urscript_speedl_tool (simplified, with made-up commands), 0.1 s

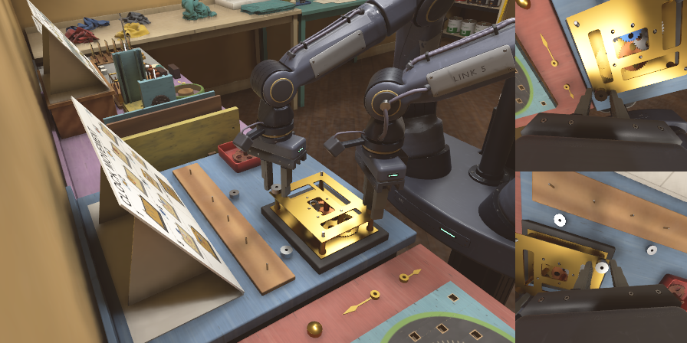R 15 474 659, 0 100 0, -79 0 61, 32. L 192 473 582, 0 100 0, -13 0 99, 32. Base. Camera 553, -3 55 83, 100 5 0

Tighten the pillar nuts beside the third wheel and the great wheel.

right: speedl(in_tool([0.003, -0.005, -0.006, 0.00, 0.00, -1.20]), a=5)
right: rq_move(180)
left: speedl(in_tool([0.001, -0.001, 0.005, -0.01, -0.01, -1.14]), a=5)
left: rq_move(180)
set_base([0.000, 0.000, 0.00])
